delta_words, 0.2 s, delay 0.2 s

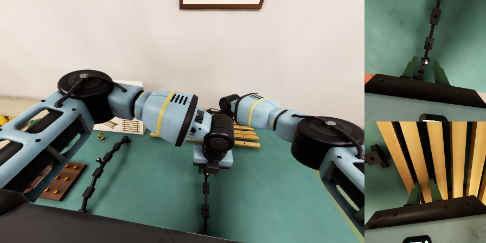R 210 522 442, -1 100 0, 13 0 99, 23. L 91 435 193, 1 100 -1, 99 -1 -12, 40. Base. Head 8 44. Camera 563, 0 69 72, 100 0 0

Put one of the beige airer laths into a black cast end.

R right 12 up 44 near 41 tipaway 0 close 23 L left 62 up 30 away 8 cw 10 B500500500 E501500
